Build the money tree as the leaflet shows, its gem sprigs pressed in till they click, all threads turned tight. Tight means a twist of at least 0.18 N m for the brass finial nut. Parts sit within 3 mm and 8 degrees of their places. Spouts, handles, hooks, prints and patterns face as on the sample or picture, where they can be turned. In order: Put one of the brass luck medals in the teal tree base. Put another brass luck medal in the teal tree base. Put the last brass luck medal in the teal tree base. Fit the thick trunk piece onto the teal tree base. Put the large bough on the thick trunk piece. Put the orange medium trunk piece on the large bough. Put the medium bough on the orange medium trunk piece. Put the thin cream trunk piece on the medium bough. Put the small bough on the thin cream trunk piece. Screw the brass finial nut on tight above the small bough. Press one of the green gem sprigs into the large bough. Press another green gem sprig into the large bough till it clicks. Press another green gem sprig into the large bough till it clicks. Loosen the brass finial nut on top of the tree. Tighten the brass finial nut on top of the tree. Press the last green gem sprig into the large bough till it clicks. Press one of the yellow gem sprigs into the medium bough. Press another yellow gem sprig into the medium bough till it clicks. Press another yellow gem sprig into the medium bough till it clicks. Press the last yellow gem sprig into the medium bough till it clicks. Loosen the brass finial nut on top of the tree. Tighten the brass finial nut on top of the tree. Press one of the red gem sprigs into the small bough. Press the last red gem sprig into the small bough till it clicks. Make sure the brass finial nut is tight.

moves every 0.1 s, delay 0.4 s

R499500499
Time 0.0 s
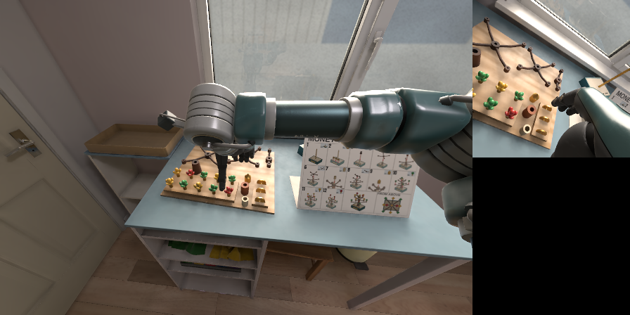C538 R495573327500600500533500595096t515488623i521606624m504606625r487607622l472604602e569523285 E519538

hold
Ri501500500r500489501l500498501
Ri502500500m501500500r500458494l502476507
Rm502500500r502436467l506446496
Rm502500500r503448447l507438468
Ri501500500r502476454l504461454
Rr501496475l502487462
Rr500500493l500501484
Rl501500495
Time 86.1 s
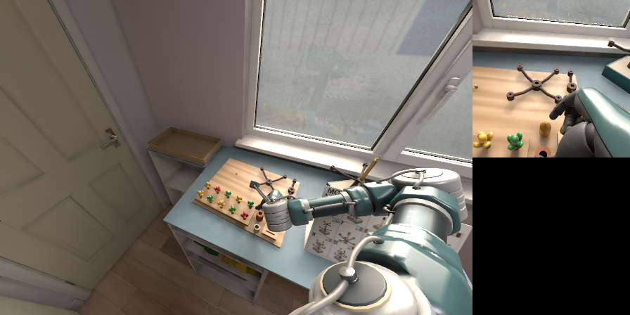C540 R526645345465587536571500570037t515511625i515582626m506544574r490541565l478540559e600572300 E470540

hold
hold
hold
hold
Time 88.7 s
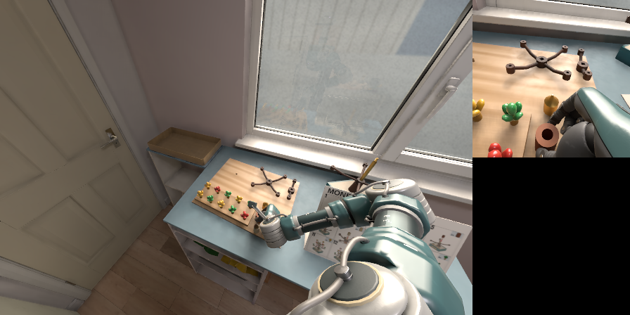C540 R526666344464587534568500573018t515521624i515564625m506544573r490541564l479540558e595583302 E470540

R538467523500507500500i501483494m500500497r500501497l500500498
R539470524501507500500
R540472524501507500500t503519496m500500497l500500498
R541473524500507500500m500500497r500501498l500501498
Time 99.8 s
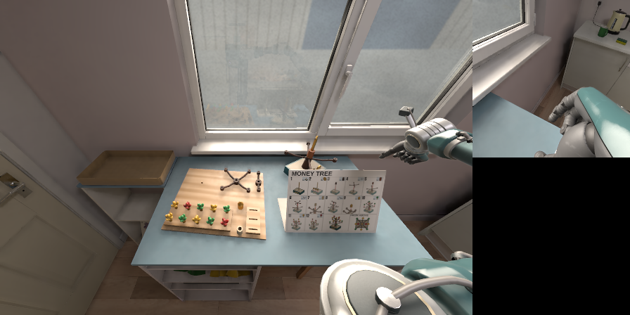C540 R652601370490588546599504514029t515516624i515577626m506543574r490541566l478539559e615547262 E470540

R451515523501502500500
R452517522500502500500
R453517521500502500500
R453517520501502500500
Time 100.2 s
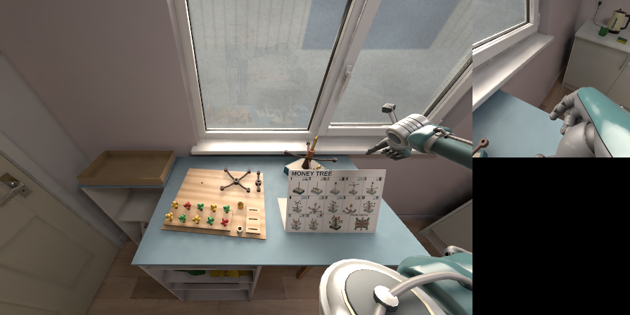C540 R641601375491588547599504513034t515513624i515581626m506543574r490541566l478539559e614547267 E470540

R452518519501502499500
R452518518500502499500
R451518517500502500500
R451518514500502500500
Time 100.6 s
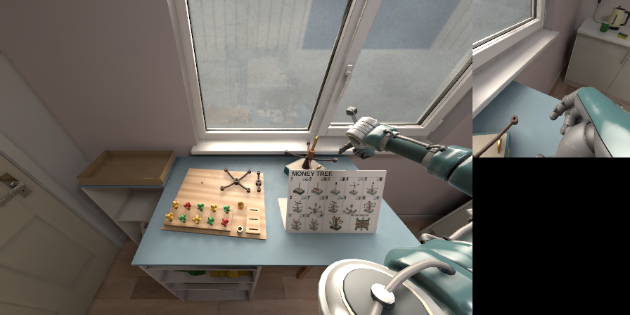C540 R619608386493588547600503509035t515513624i515581626m506543574r490541566l478539559e611552279 E470540

R451518512501502500500
R451518511501502499500
R450518509501502499500
R449518507500502500500e471515529
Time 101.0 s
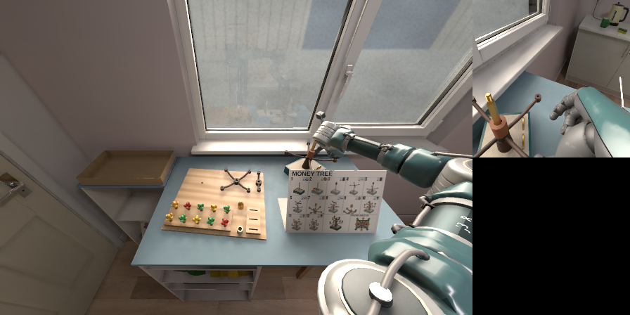C540 R598616394495588548600502506035t515513624i515581626m506543574r490541566l478539559e605559293 E470540

R449518506500502500500e469515527
R449517504501503500500
R449519501
R449517500501502499500
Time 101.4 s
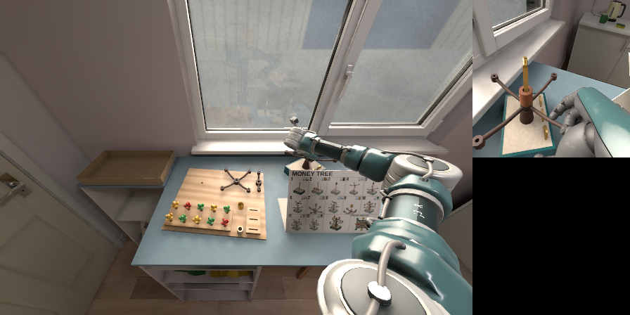C540 R577624400498587549600501502035t515513624i515581626m506543574r490541566l478539559e595567306 E470540

R449517498501502499500
R449518497500502500500e461516517
R450518496500502500500e459514516
R450518496501502500500e458515513
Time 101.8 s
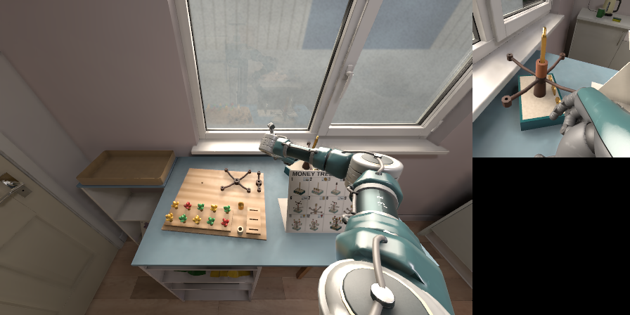C540 R555633402499587549600501499035t515513624i515581626m506543574r490541566l478539559e581575317 E470540

R450519495501502500500e456516510
R450521495500502500500
R451523496500502499500
R454526496
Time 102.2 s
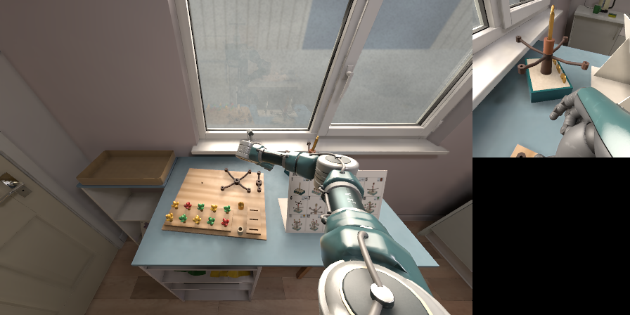C540 R533641402502587549600501495035t515513624i515581626m506543574r490541566l478539559e565582324 E470540

R459527495501501500500
R473525496501501500500
R486522497
R495512498
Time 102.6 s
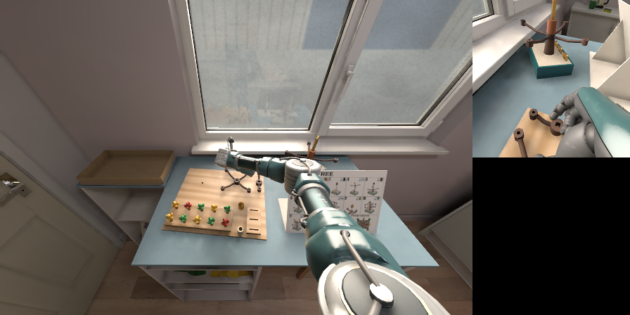C540 R512651401504587549600500492035t515513624i515581626m506543574r490541566l478539559e544589327 E470540

R499503498
hold
hold
hold
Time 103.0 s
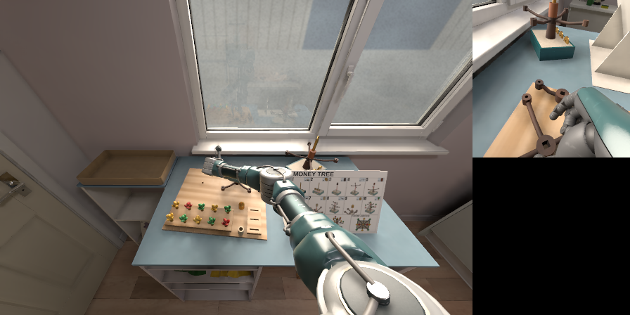C540 R500662400505587549600500491035t515512624i515581626m506543574r490541566l478539559e529595325 E470540

hold
R500498498
hold
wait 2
R501504498t500506500i500495500
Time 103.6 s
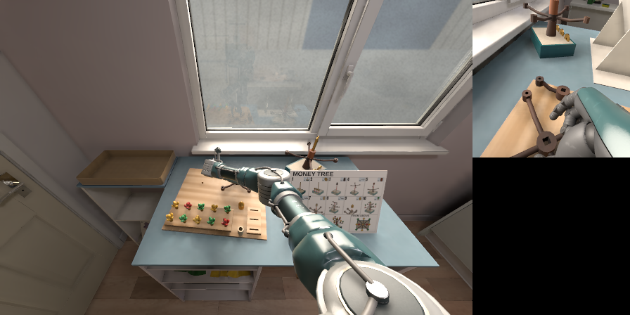C540 R499663400505587549600500491035t515512624i515581626m506543574r490541566l478539559e528596325 E470540

R501509497501501500500
R500512497i500495500
R500512498t500504500i500494500
R500511498t500503500i500494500
